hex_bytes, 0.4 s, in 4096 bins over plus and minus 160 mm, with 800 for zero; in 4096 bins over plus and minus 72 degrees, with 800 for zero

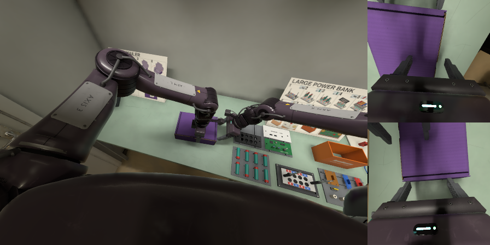R 206 628 326, -47 88 9, 18 0 98, 90. L 83 619 305, -1 100 1, -17 1 -98, 80. Base. Head 6 58. Camera 700, 0 85 52, 100 0 0

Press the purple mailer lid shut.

82E8077A28008008002F47FF8048587FC80280046D800800800800800
